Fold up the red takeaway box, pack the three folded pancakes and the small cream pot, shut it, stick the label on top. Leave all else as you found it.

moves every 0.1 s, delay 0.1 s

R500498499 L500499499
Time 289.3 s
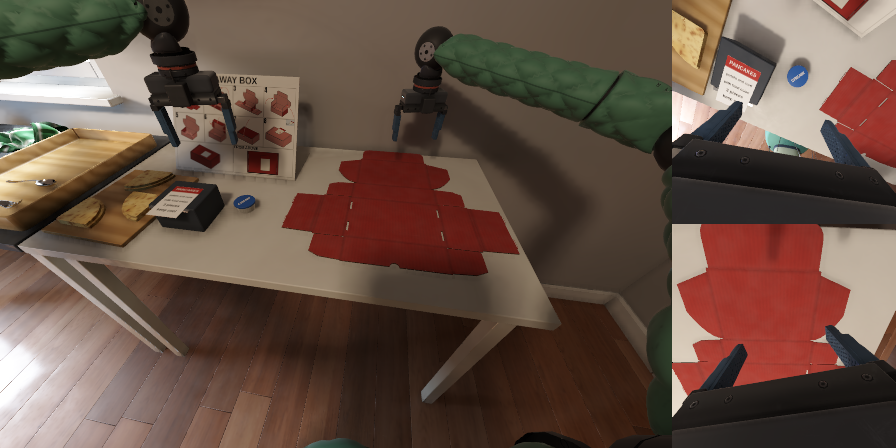C543 R556578429500600500600500510110e646540341 L428558378500600500600500510110e329520302 E494542

R500497499 L500497499
R500493499e495497504 L500493499e502496504
R500487499e495490504 L500487499e502490504
R500481498e495485504 L500481498e502486505
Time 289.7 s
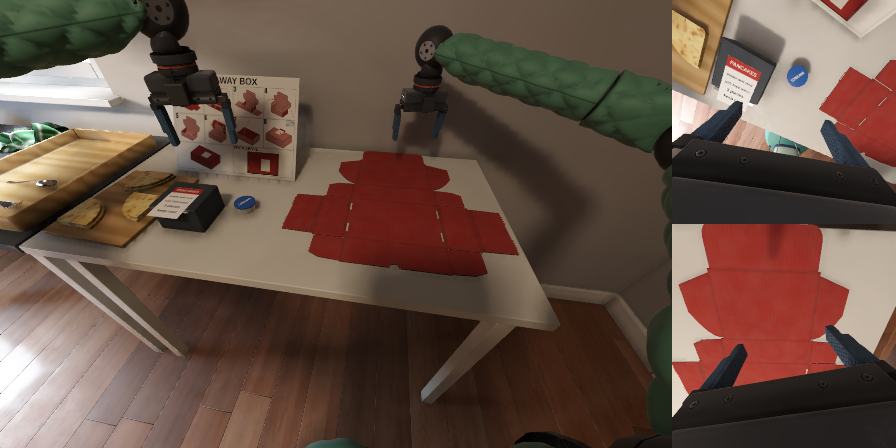C543 R556577429500600500600500510110e646540340 L428557378500600500600500510110e329520301 E494542

R500477498e495483505 L500477498e502482505
R499473499e494479505 L500473499e503479505
R499473499e494480505 L500473499e503480505
R500475499e495481505 L499475499e503480505
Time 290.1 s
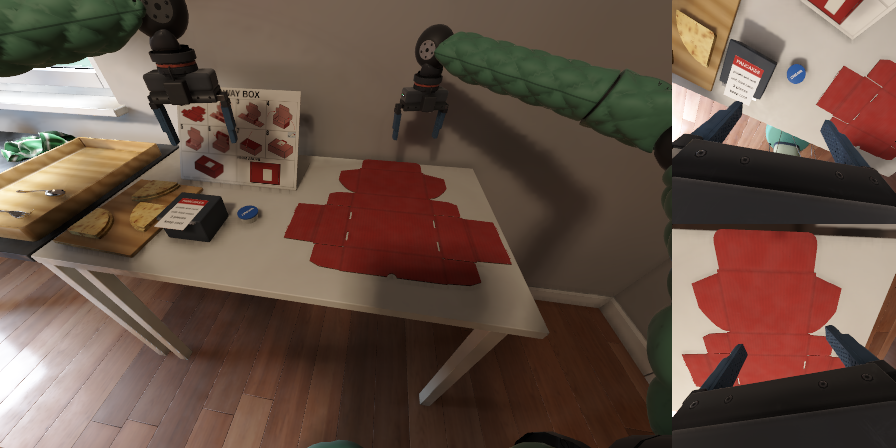C543 R556576429500600500600500510110e646540341 L428556378500600500600500510110e329521302 E494542

R500476499e495480504 L499476499e503480505
R500477499e495480505 L500477499e503481505
R500477499e495481505 L500478499e503481505
R500477499e495481505 L500478499e503481505
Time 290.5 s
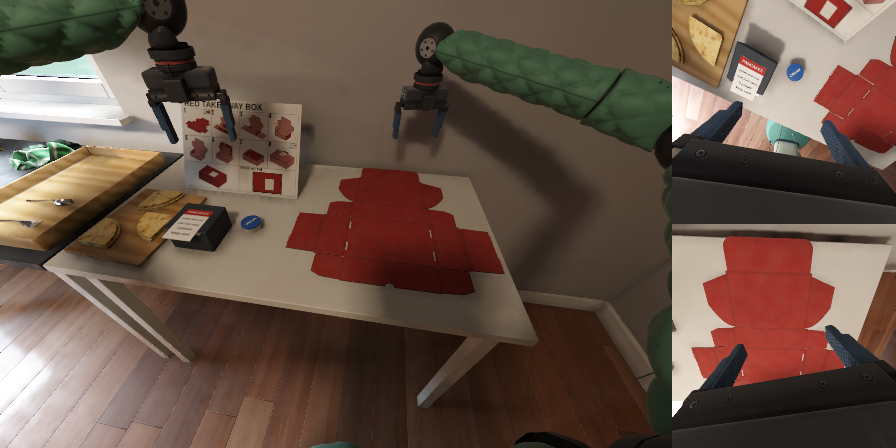C543 R556576429500600500600500510110e646540340 L428556378500600500600500510110e330521301 E494542

R500477499e495481505 L500477499e503481505
R500478498e495482505 L500478498e503482505
R500478498e495482505 L500479498e503482505
R500478499e494482505 L500479499e503481505
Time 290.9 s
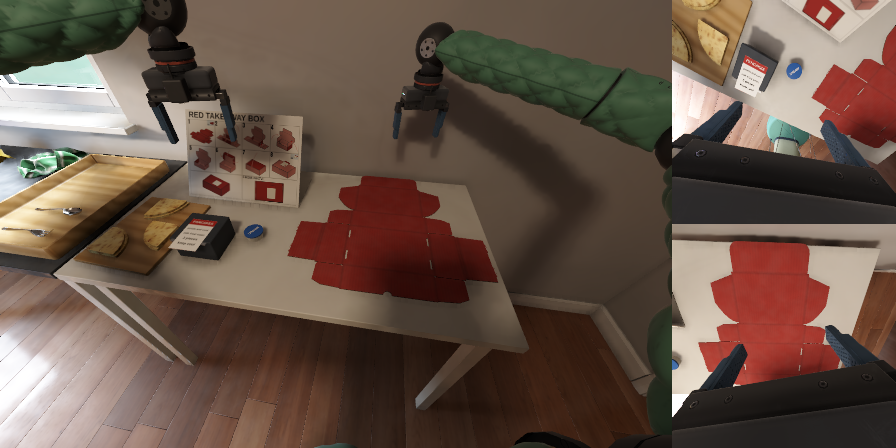C543 R556576429500600500600500510110e646540340 L428556378500600500600500510110e330521301 E494542

R499480499e494483505 L500479499e503482505
R499480499e494483505 L500479499e503483505
R500479499e494483505 L500480499e503484505
R500481499e495486505 L500482499e503486505
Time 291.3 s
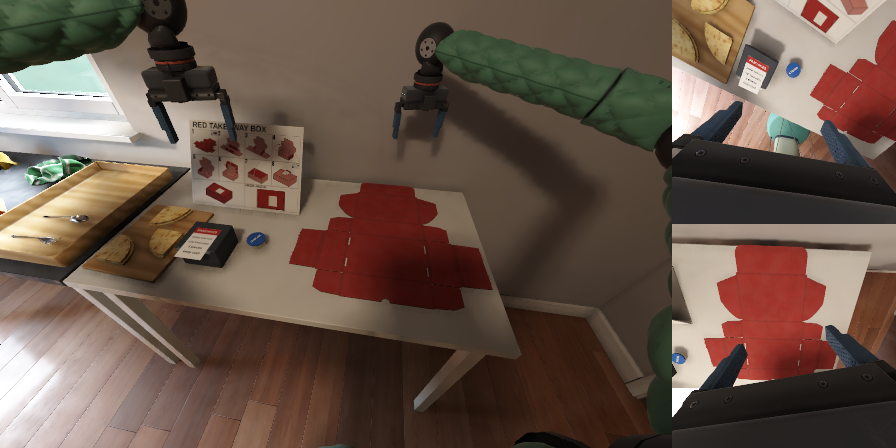C543 R556576429500600500600500510110e646540340 L428556378500600500600500510110e330520301 E494542

R500483499e495487505 L500483498e502487505
R500484499e495485505 L500484498e502485505
R500487498e495487505 L499488499e502487505
R500492498e495494505 L499492499e502494505
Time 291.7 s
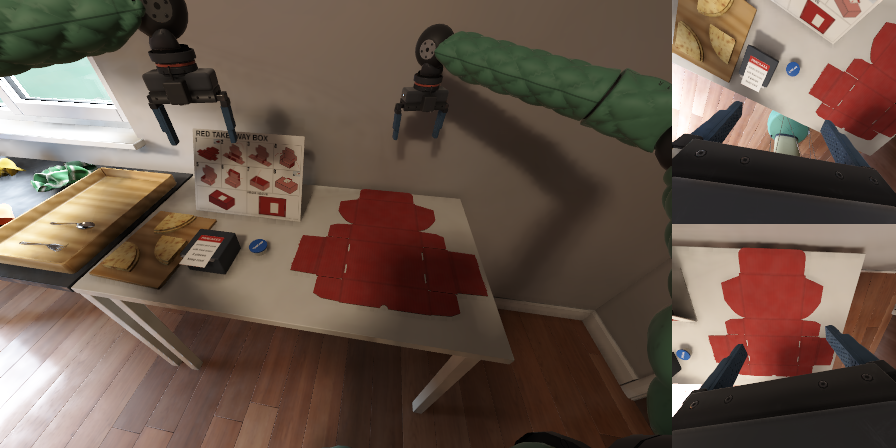C543 R556577429500600500600500510110e646540340 L428557378500600500600500510110e329521301 E494542

L500497499
hold
hold
hold
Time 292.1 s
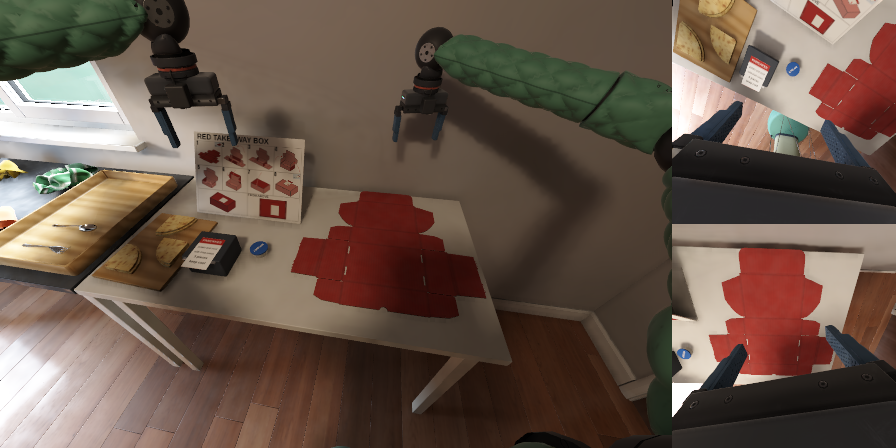C543 R556578429500600500600500510110e646540340 L428558378500600500600500510110e329520301 E494542

hold
B497500494
B489501480
B480502464
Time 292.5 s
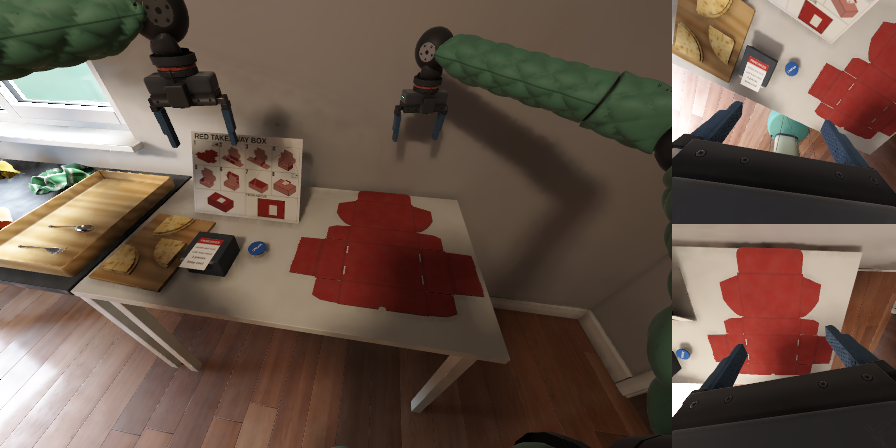C543 R557578428500600500600500510110e646540341 L428558378500600500600500510110e329520299 E494542

B473503450
B469504443
B469504442
R498500501 B472503447
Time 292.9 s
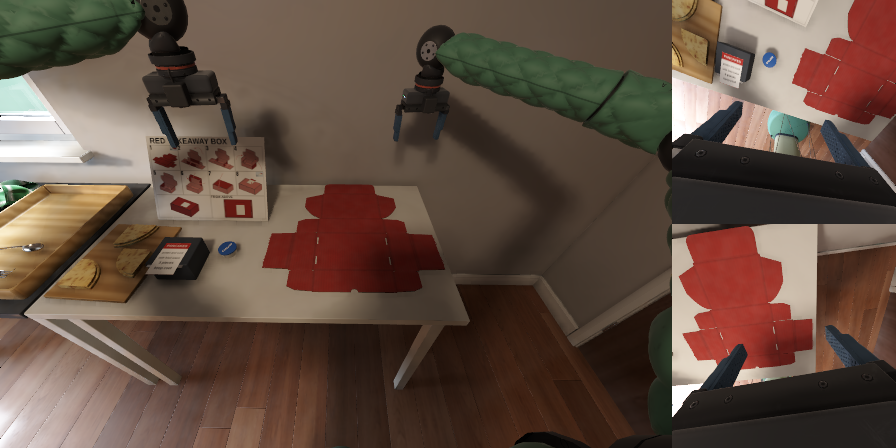C543 R557577428500600500600500510110e643539344 L428557377500600500600500510110e327520298 E494542

B479502461
B489501479
hold
hold
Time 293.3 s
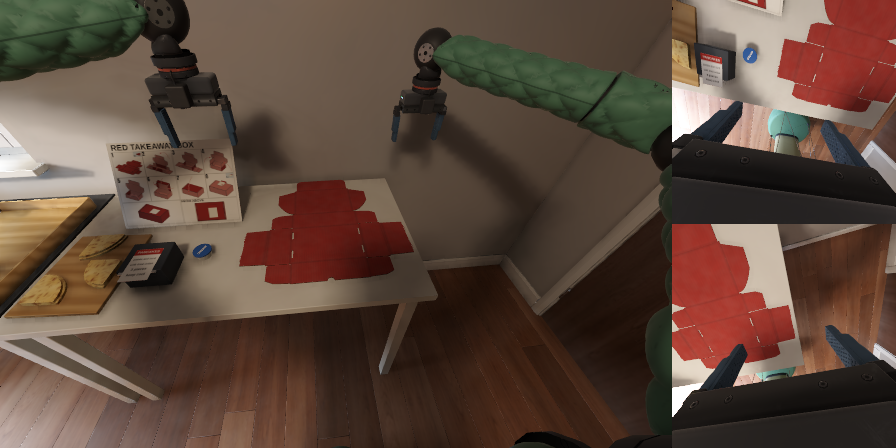C543 R556578430500600500600500510110e644540342 L428558379500600500600500510110e328521303 E494542

hold
hold
hold
hold
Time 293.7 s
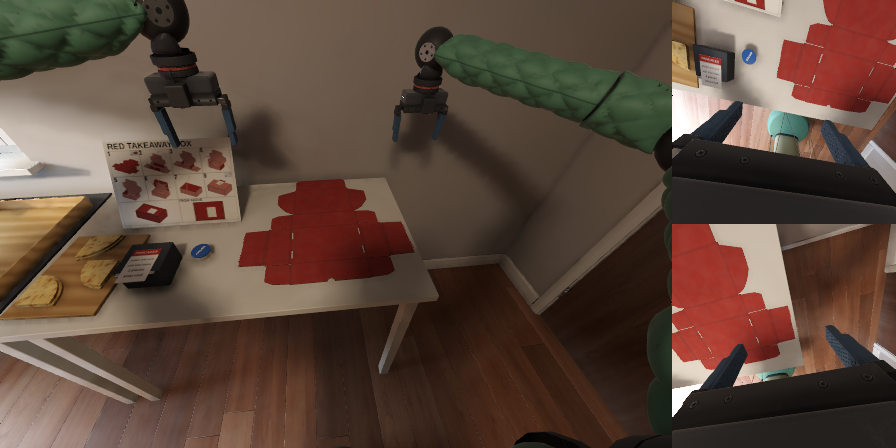C543 R556578428500600500600500510110e646540339 L428558378500600500600500510110e329520301 E494542

hold
hold
hold
hold
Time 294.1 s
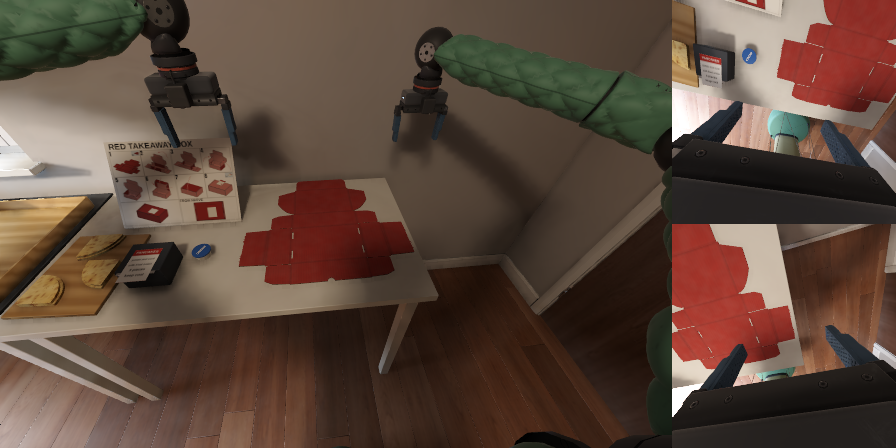C543 R556578429500600500600500510110e646540340 L428558378500600500600500510110e329520301 E494542

E510496
E529489
E544483
E542483
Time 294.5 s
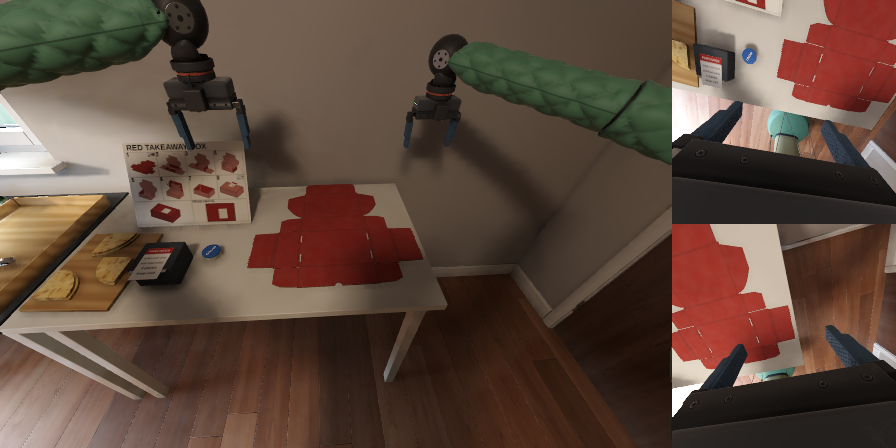C542 R570578424500600500600500503110e653540329 L438558382500600500600500503110e334521312 E498541

hold
hold
hold
hold
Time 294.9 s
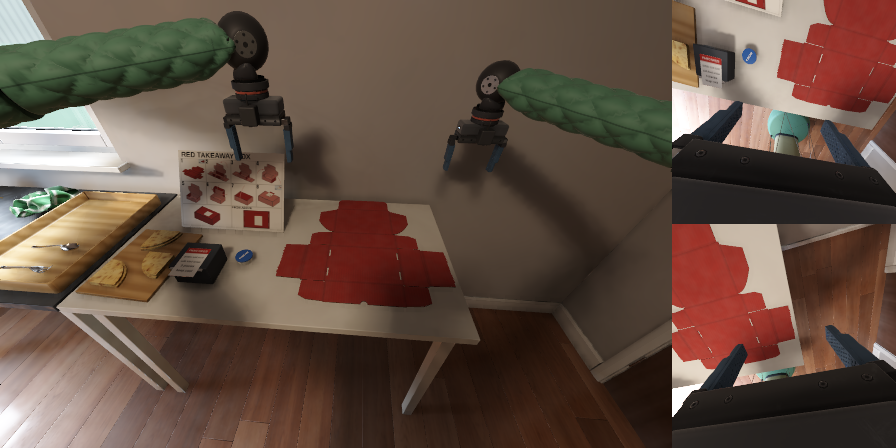C539 R592579414500600500600500491110e664541310 L457559387500600500600500491110e345522330 E505538

hold
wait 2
R490523498500500501460 L506522510500500499460
R480547498500500502460 L512544520500500499460
R476559499500500502460e492526512 L514555526500500499460e517524522
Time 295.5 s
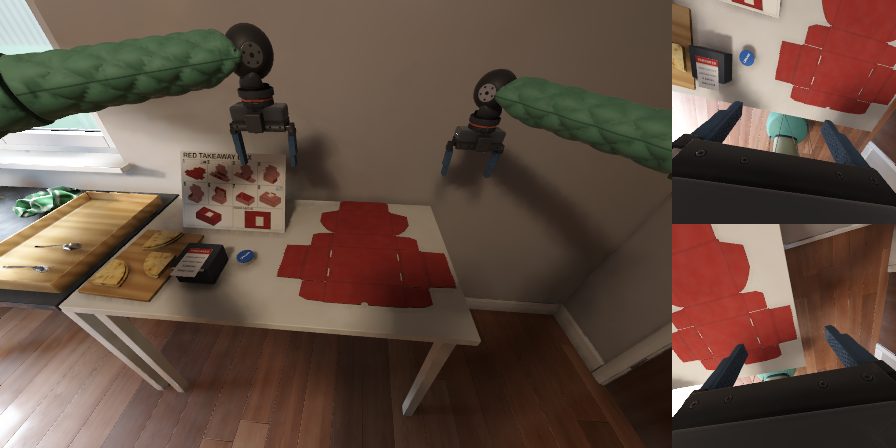C539 R590586413499600500600501491097e664543311 L459566391501600500600499491109e346523333 E505538

R476556499501500503460e491524512 L515554526500500498460e516522520
R476554497501500503472e491526511 L514552523500500498462e517524520
R477553496501500503500e489527513 L514550522501500498500e518526520
R479553498e487528514 L514551522501500498500e520526520
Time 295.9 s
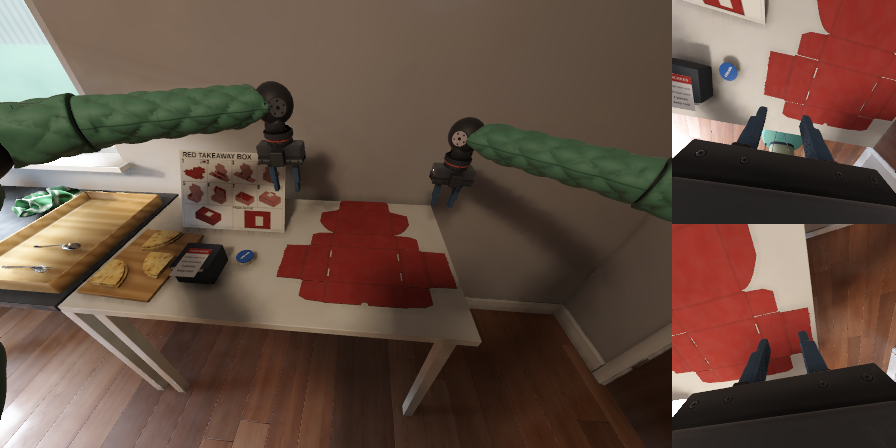C539 R579612412495600500599505491040e662554312 L465590401503600499600497491040e352533339 E505538

R481555501500500502500e485529514 L514553524501500498500e522528520
R487555505500500502500e485529514 L514553525500500498500e524529521
R492555509e484528514 L515553525500500498500e524529520
R497551511e484527513 L513552523501500498500e523529519
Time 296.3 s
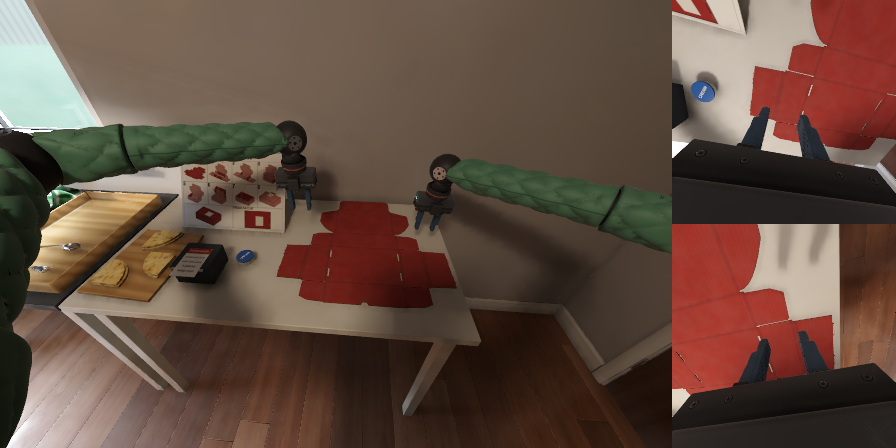C539 R573637414493600500599507491040e658564317 L472613413506600499599494491040e360543347 E505538

R499545510e484525512 L511552521501500498500e523530516
R500526505e488516509 L508551519e523530514
R500507501 L506551517e523532513
R500497500 L503550515e520530510
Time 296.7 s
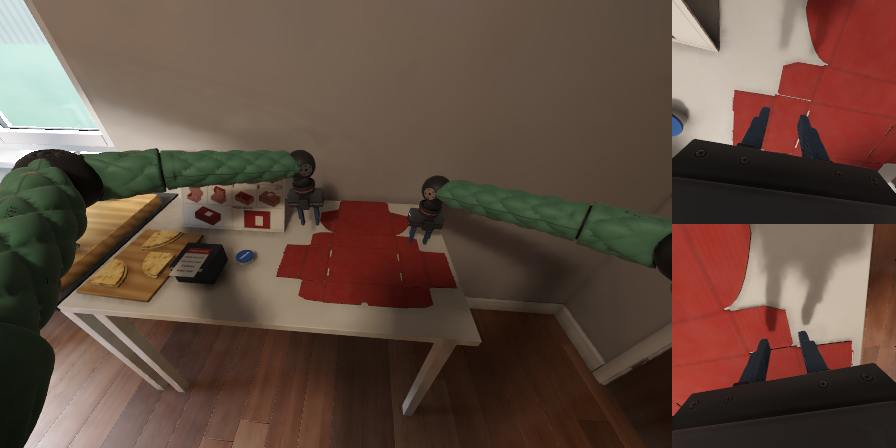C539 R572653418492600500599508491040e653573319 L476636422507600499599493491040e368554352 E505538

L501546512e518528508
L500529508e514520506
Le509509504
hold
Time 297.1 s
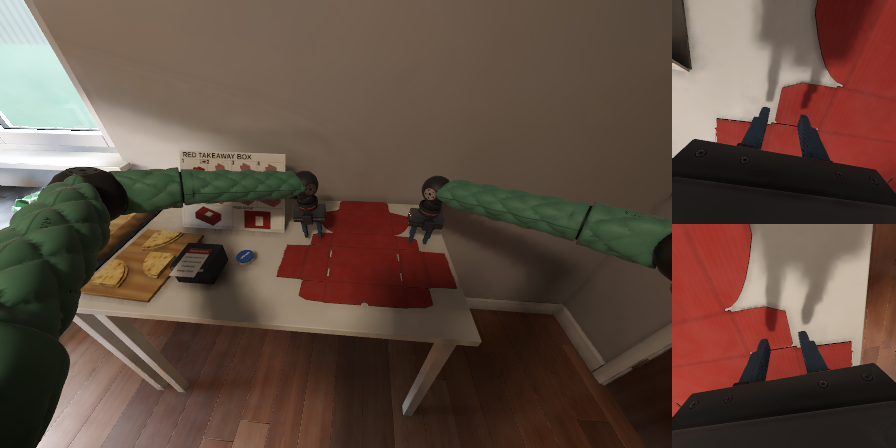C539 R572653418492600500599508491040e653573319 L477653426507600499599492491040e373564355 E505538

hold
hold
hold
R499498499
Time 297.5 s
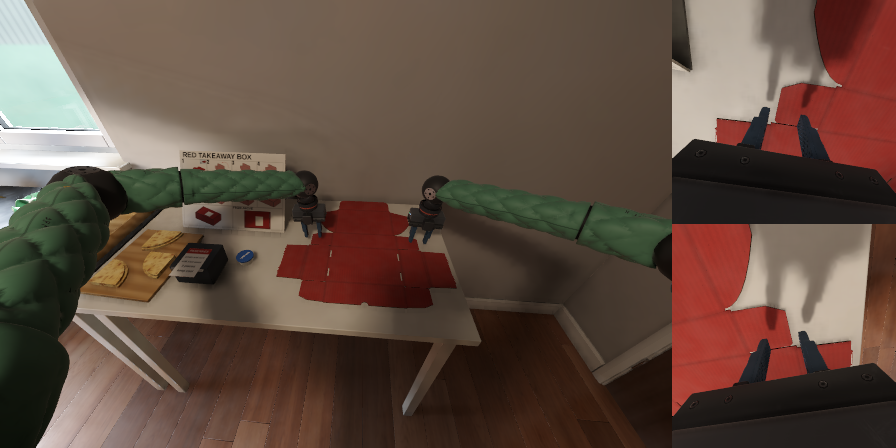C539 R572652418492600501599508491040e653573319 L477652427508600499599492491040e373564355 E505538

R499497498 L500498498
hold
L499497499
R500498499
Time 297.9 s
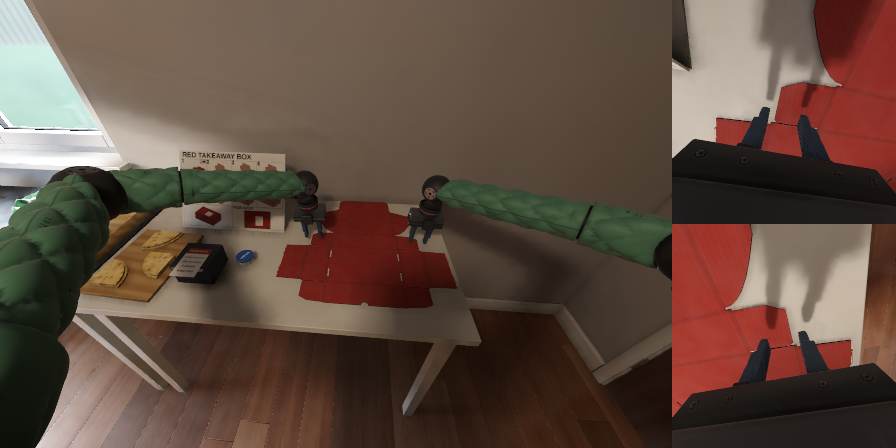C539 R572652418492600500599508491040e654573319 L477652426507600499599492491040e373564355 E505538

hold
R498502501 L501503500
R495509503 L503509501
R494513503 L503513501
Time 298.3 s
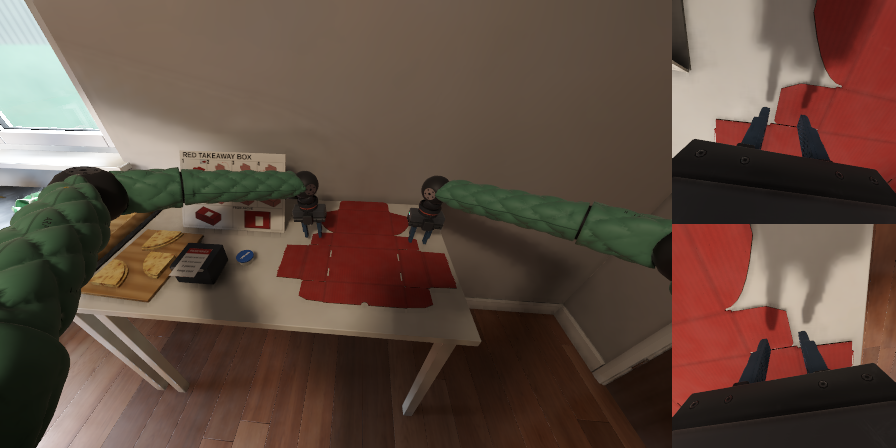C539 R572653419492600501599508491040e653573320 L477653427508600499599492491040e373564355 E505538

R495512501 L502512500
R498507499 L501507499
L500501499
L500500499
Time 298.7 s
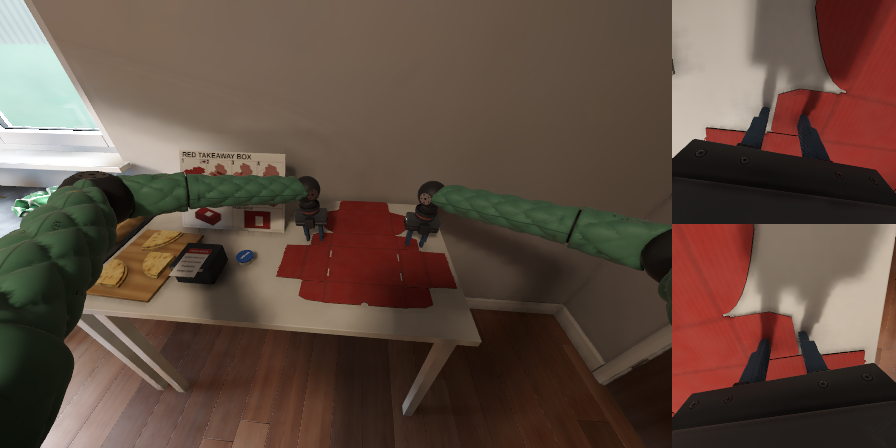C539 R570658419492600500599508491040e651576321 L478658427507600499599493491040e375567355 E505538

hold
hold
R497499500 L503500499
R494499500 L506499499
R494499500 L506499499500500499500
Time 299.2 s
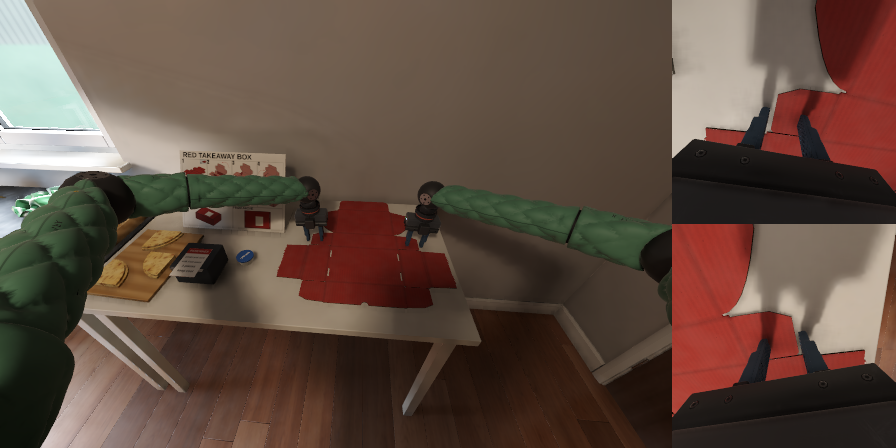C539 R570658419493600501599507491040e651576321 L479658427507600499599493491040e376567356 E505538

R496498500 L504499499
R496496500 L503497499
R496495500 L503495499
R496492500 L504493498
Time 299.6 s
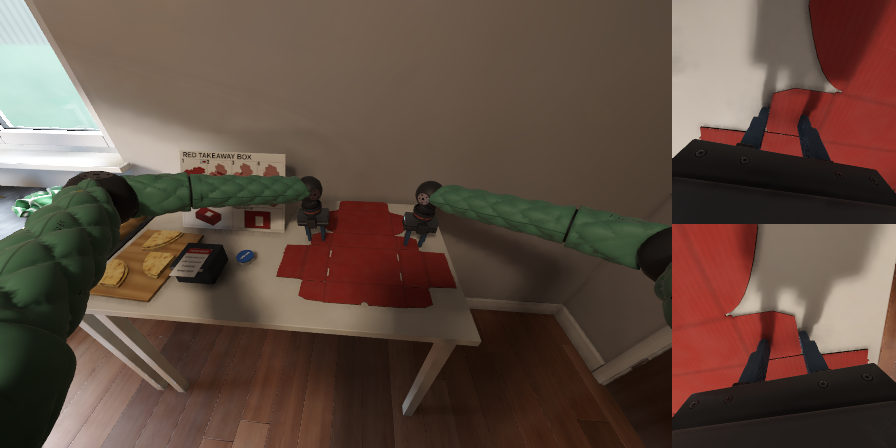C539 R569658419493600500599507491041e650576322 L480658427507600499599493491041e377567356 E505538

R495490499501500502500 L504490498e506498503
R494487499501500505500 L505487498500500495500
R492484499501500508500 L506483498500500492500
R490480499501499510500e501503498 L509481498499501489500
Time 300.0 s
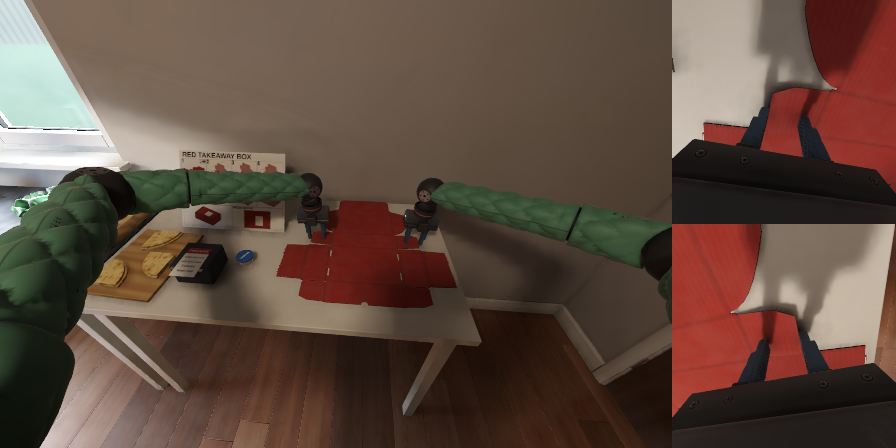C539 R569654419491600501599509491042e651575321 L480654427509600499599491492041e376565356 E505538

R487478500501499512500e501503498 L512478498499501488500
R480476501501500513500e498504501 L518477497499500487500
R475478501501500513500e495506504 L524479496499500487500
R467483502501500513500 L532484495499500487500
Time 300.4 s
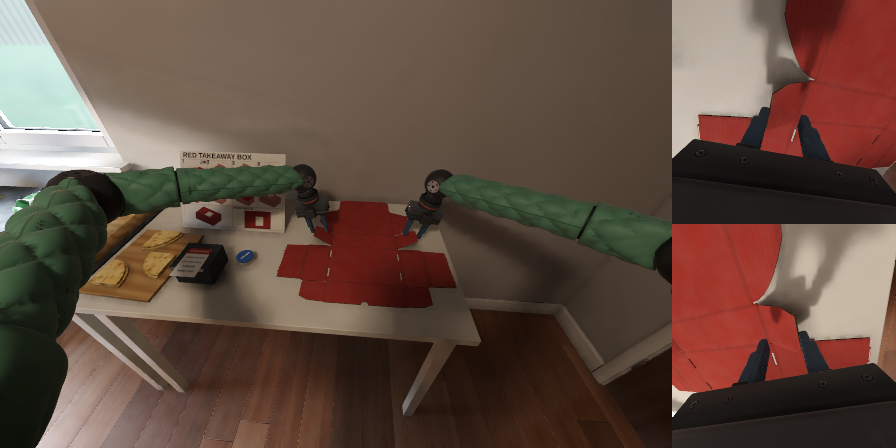C539 R565645420477597502597523491042e654574319 L484645428523597498597477492041e371565354 E505538

R461491502501500512500 L538491495498500488500
R457502503501500512500 L542502494498501488500e518520507
R459513503501499513500 L540514495498501487500e518525506
R467524502501500512500 L532524495498500488500
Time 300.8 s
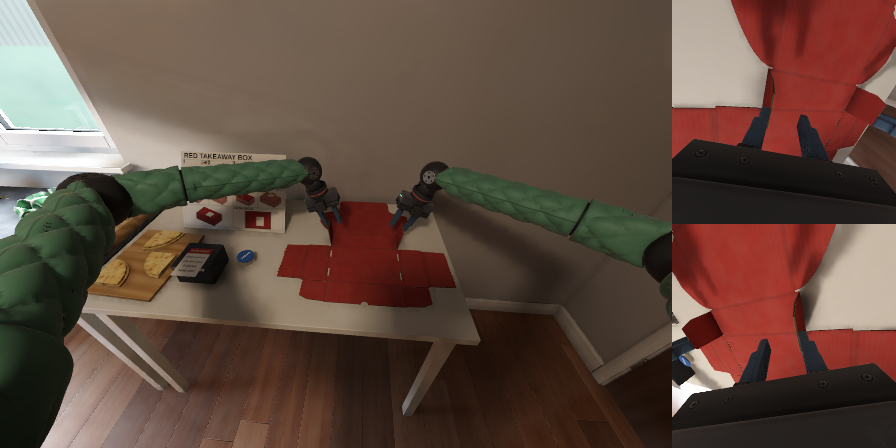C538 R551637423462592504592539492039e651577323 L499637428539592497592461492039e375568357 E505538

R474526502501500511500 L525528496499500489500
R484516499501500508500 L514517497500500492500
R492516496501500504500 L506516495
R497515496e492511503 L502515496501500498500
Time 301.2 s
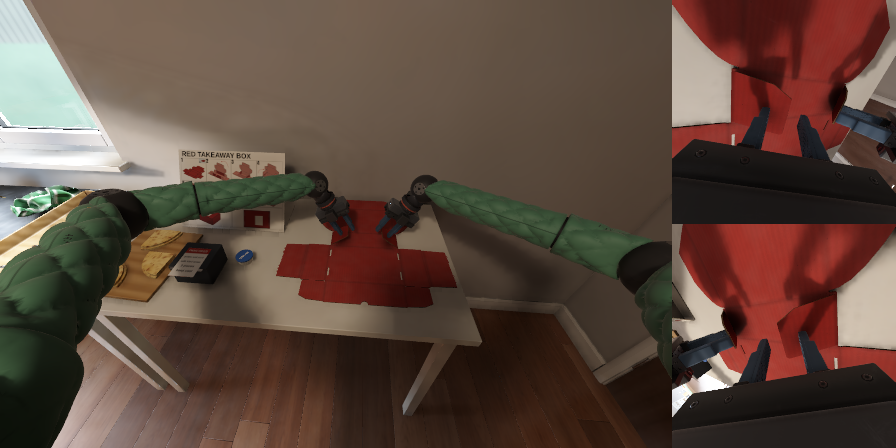C539 R540647422449586504585552492040e647586321 L509647424551586495585449492040e378578354 E505538

R500510498 L500510498
R502493500500500497500 L497493500500500502500
R506478500500500494500 L493477501500500506500
R515473498499500489500 L484474501501500512500e506473508
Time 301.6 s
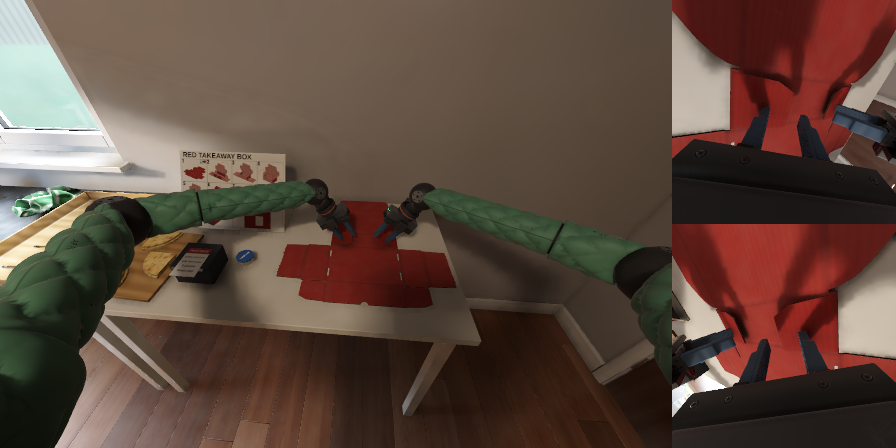C539 R539651422449586504586551492040e647587322 L509651425551586495585448492040e379580355 E505538

R524480496499500484500 L475481500502500516500e506469508
R529491496499500481500 L471490501502500518500
R529500493498500482500 L470499498501500518500
R521501477498500486500e503488500 L474502480501500514500
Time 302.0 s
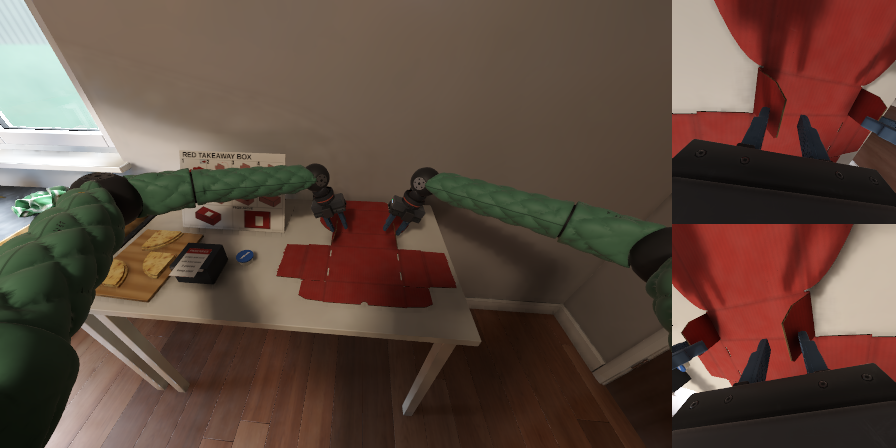C539 R549643421468595503594532492040e649576323 L500643425532595498594468491040e378567357 E505538

R514499459499500491500e514490489 L479500462501500509500
R520498455500500493500 L471498460501500507500
R531498463500500495500 L462498469500500505500e475495486
R540500471499500496500 L455501478499500504500e472497483
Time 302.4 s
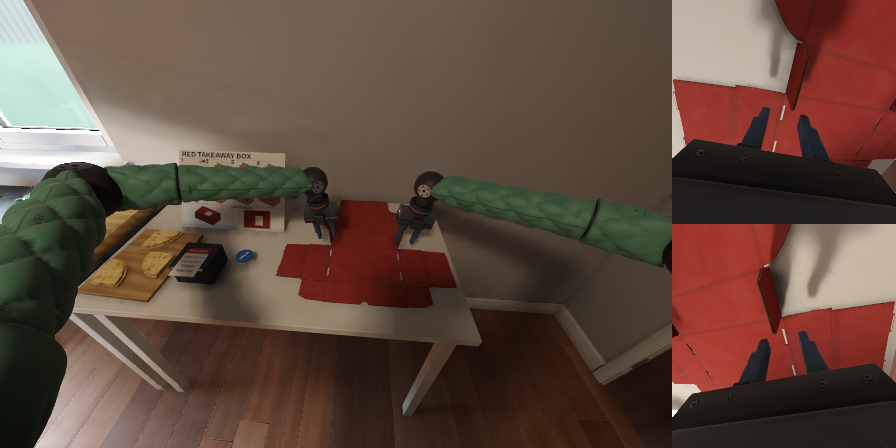C539 R558643407484599502598516491040e656570317 L488643413516599499598484491040e371561353 E505538

R545502476498500496500 L451502485500500504500e471499481
R547503478499500496500 L449502487500500504500e470499479
R544503479500500497500 L451503487500500503500e471500478
R540512479499500498500 L456514486500500502500e477505481
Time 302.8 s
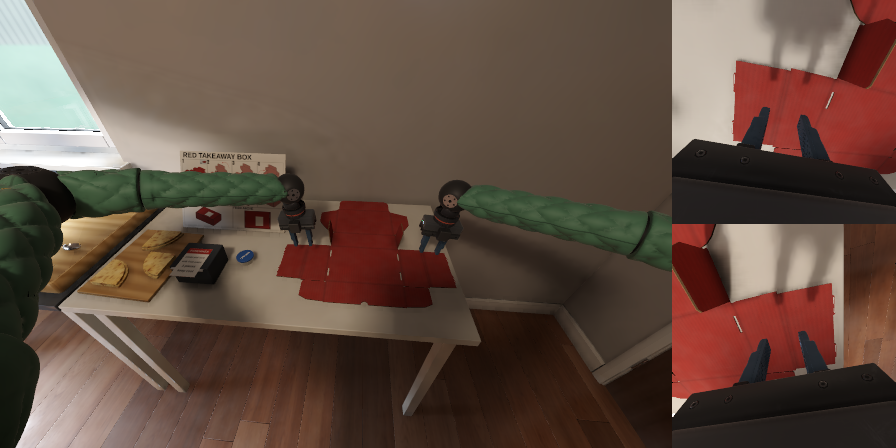C539 R577645396490599501599510491040e668568303 L468644406511599500599489491040e355559344 E505538

R533521482499500498500 L464522487499500502500e483510485
R518517489 L479517492
R505506497
R500500499 L499500500
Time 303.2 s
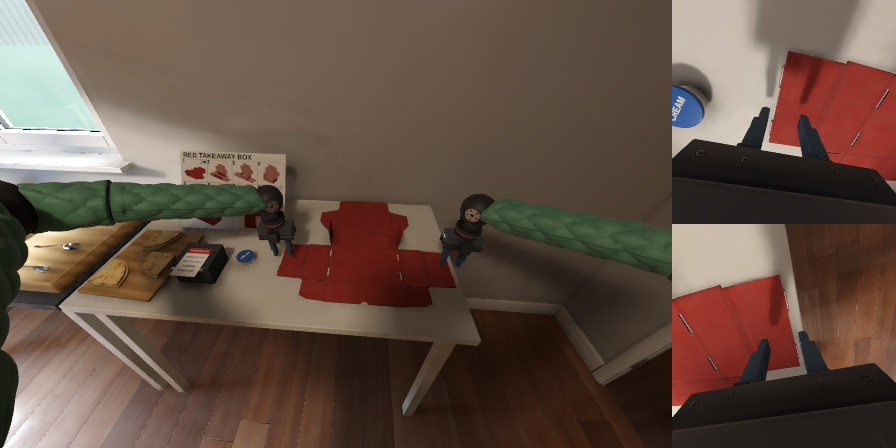C539 R591651390492600501599508491040e675569294 L453651402508600499599492491040e346561337 E505538

hold
hold
hold
L499498498
